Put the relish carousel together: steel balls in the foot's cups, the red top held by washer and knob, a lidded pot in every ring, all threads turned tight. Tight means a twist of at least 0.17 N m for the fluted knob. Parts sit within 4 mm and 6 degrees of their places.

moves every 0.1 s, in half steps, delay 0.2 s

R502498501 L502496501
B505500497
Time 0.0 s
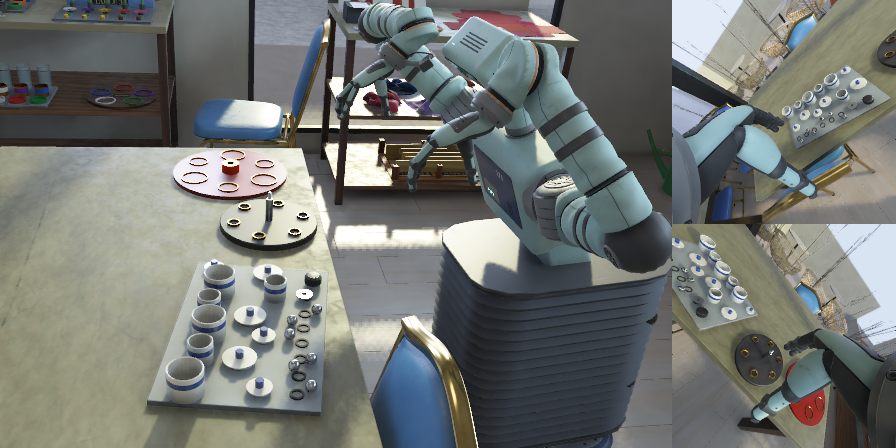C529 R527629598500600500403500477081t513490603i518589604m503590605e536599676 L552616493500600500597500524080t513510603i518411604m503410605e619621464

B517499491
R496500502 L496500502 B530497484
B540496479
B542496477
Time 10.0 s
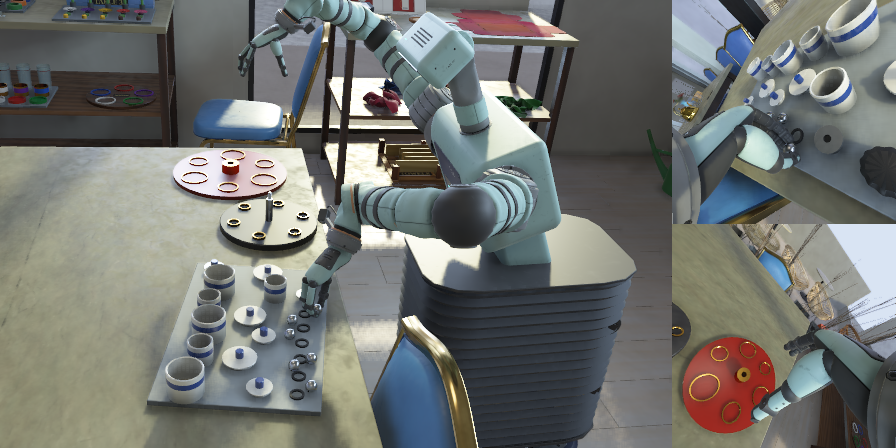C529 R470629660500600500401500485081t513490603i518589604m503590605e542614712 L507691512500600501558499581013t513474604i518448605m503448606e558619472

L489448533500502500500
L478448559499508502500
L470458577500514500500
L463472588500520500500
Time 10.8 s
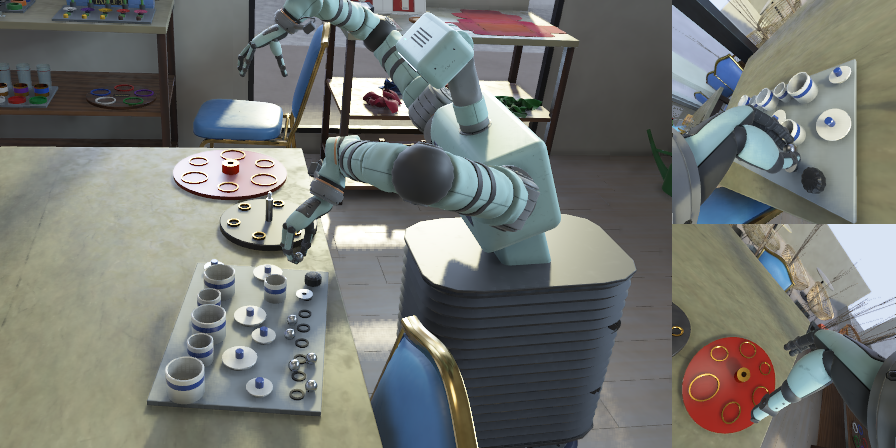C529 R470629660500600500401500485081t513490603i518589604m503590605e542614712 L496676537501600500572500569013t513474604i518448605m503448606e544610486

L463488592502534501500
L463486592502536501500
L464486590502536501500
L462488589502534501500
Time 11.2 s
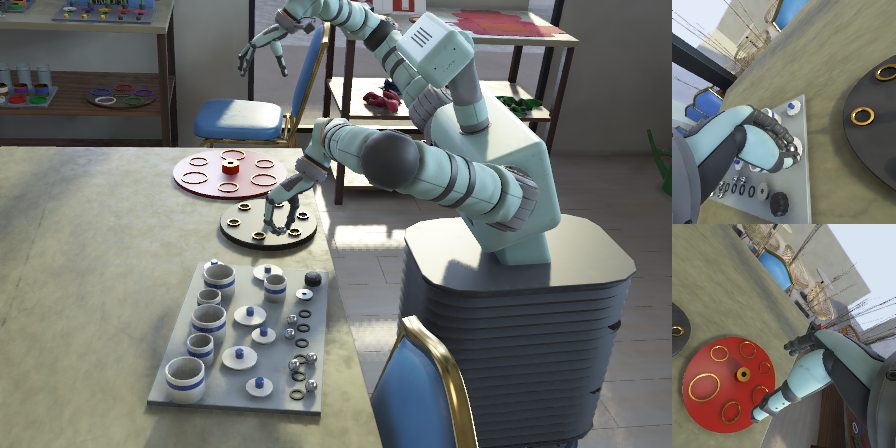C529 R470629660500600500401500485081t513490603i518589604m503590605e542614712 L487674558501600500587499549013t513473604i518448605m503448606e533611499

L462488589503534502500
L464488590503534502500
L462488589501534503500
L461490591501532503500
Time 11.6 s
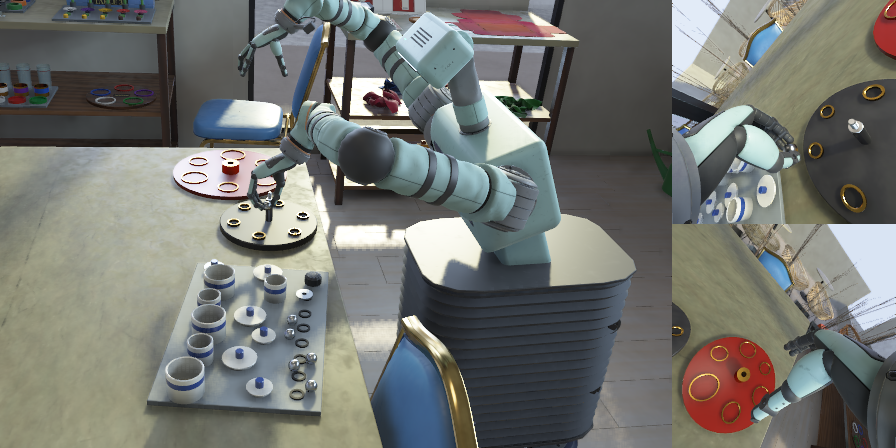C529 R470629660500600500401500485081t513490603i518589604m503590605e542614712 L478672578501600500597499524013t513473604i518448605m503448606e525615512

L461498591502528501500
L463510588503524502500
L471532571502520504500t499490497m501505497
L479548550501514503500
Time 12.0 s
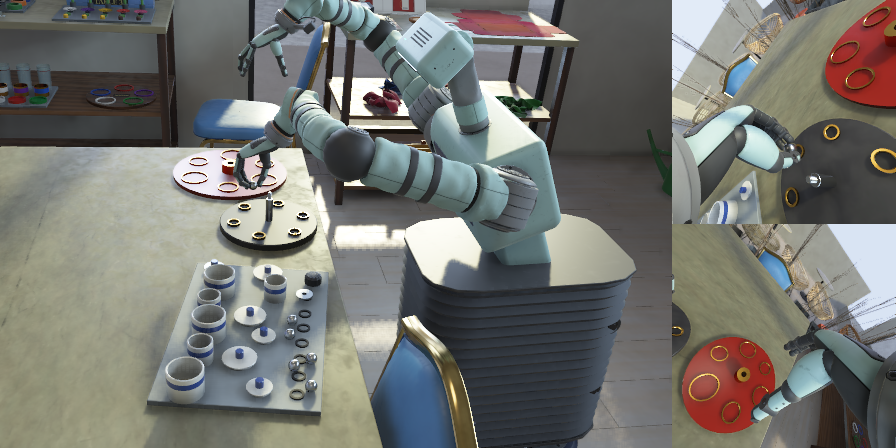C529 R470629660500600500401500485081t513490603i518589604m503590605e542614712 L469671599502600499600498502013t513473604i518448605m503448606e519621527

L487548525502508501500
L497540505
L502522497
L502504497
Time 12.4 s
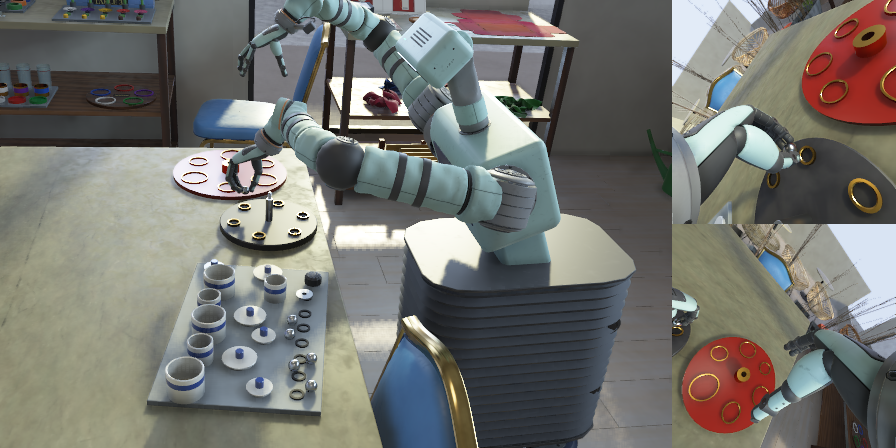C529 R470629660500600500401500485081t513490603i518589604m503590605e542614712 L465681609501600499600499493013t513473604i518448605m504448605e516630537

L501498498501500503500
hold
hold
hold
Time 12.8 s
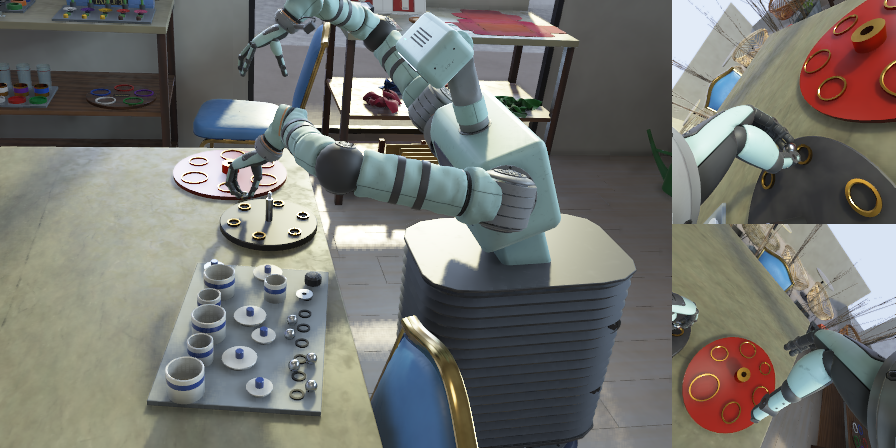C529 R470629660500600500401500485081t513490603i518589604m503590605e542614712 L465683609500600500600500493013t513473604i518448605m504448605e516632537

hold
L502496497
L503494495
hold
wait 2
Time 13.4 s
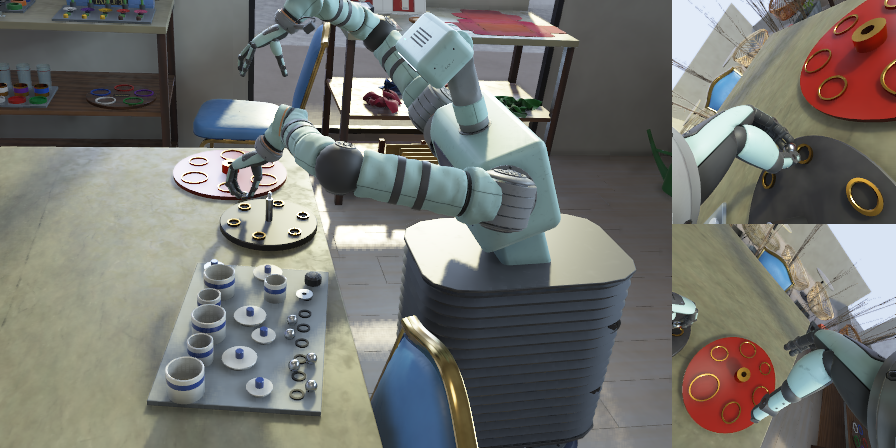C529 R470629660500600500401500485081t513490603i518589604m503590605e542614712 L465683608500600500600500493013t513473604i518448605m504448605e516632537

L503510499
L503522499
L504522498
L504518498t500493498i500504499m500504499
L503510499t500498500i500501500m500501500
